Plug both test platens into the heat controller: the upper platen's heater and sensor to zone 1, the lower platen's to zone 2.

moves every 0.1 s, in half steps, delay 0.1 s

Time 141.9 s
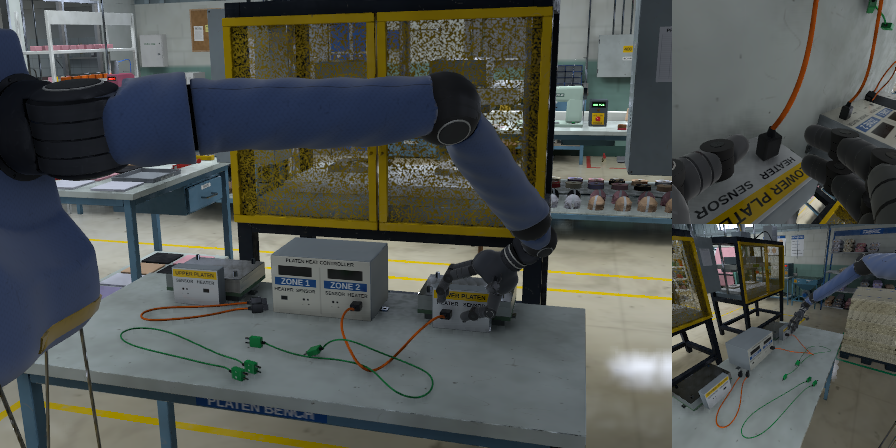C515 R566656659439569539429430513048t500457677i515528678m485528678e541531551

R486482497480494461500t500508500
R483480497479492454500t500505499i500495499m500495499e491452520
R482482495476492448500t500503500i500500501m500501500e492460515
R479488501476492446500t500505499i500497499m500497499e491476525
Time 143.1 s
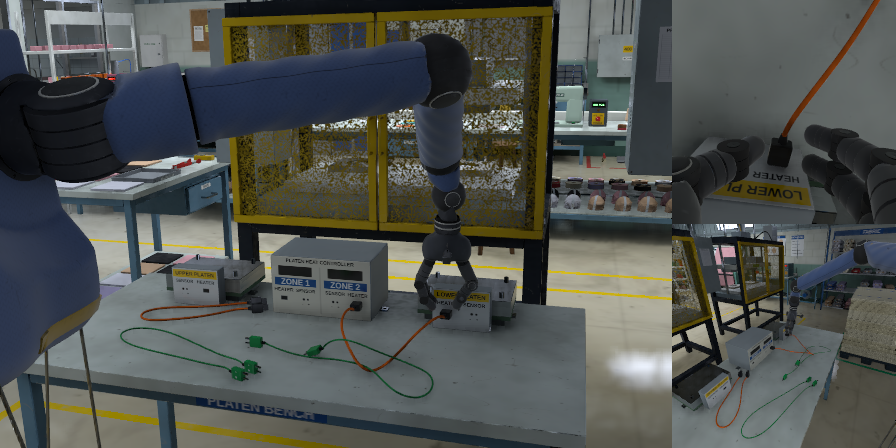C515 R561656661499599511402497519035t500471676i515528678m485528678e538516557

R498508510e498526516
R502520520e498542521
R505526520e496548525
R505524517501500499500e498548518
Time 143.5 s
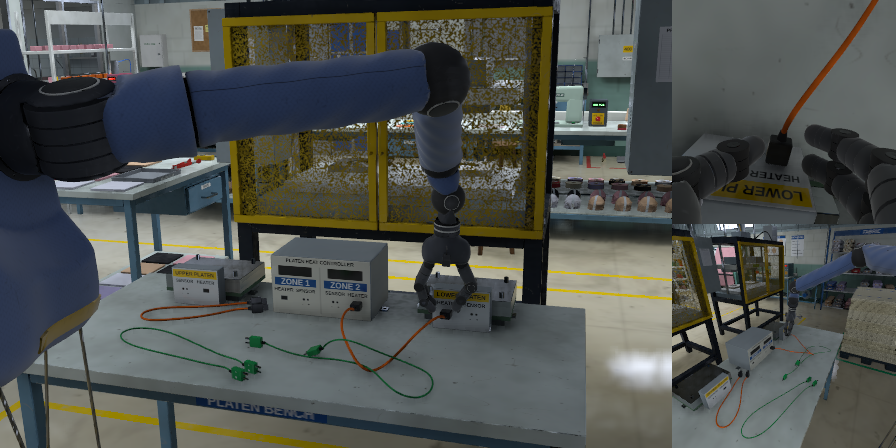C515 R561659664499599510402497519035t500471676i515528678m485528678e538520559

R501524507e498542513
R497520500e498532510
R496510498e500522506
R497500500
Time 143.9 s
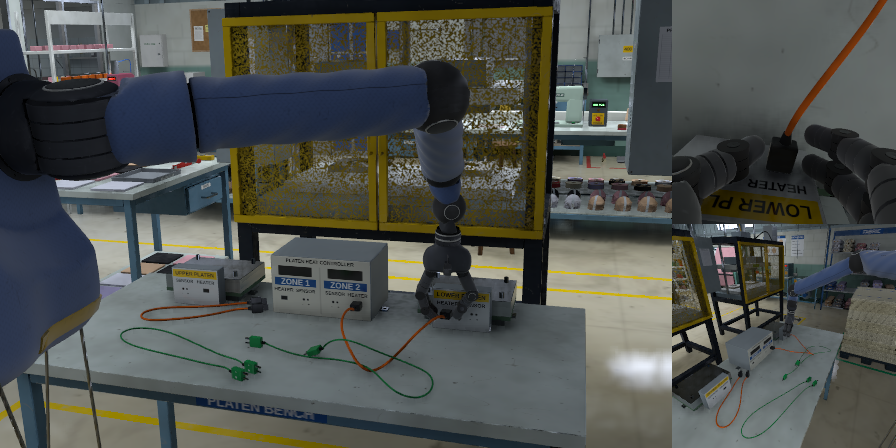C515 R562665665500599511402498519035t500471676i515528678m485528678e538527560

hold
hold
Rt500510500i500490500m500489500
Rt500518498i500490501m500484496
Rt500518497i500490500m500484495
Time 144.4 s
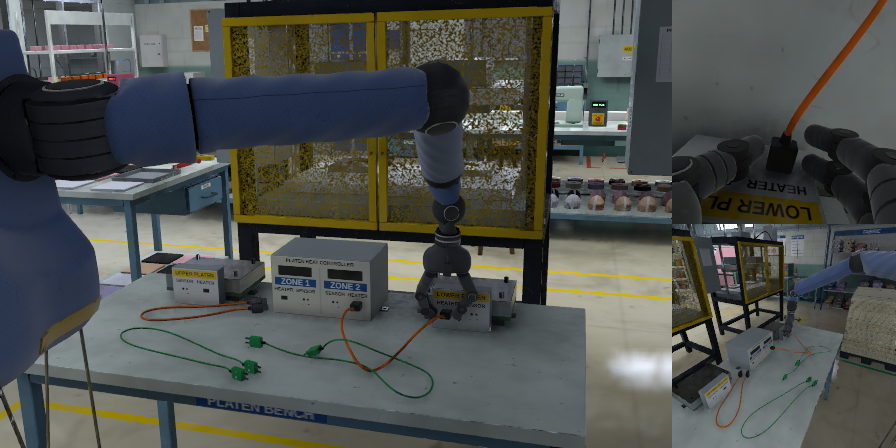C515 R562665666500599511402498519035t500471676i515528678m485528678e538528560

Rt500520495i500488499m500483494
Rt500521493i500489498m500482493
Ri500487498
Ri500486496
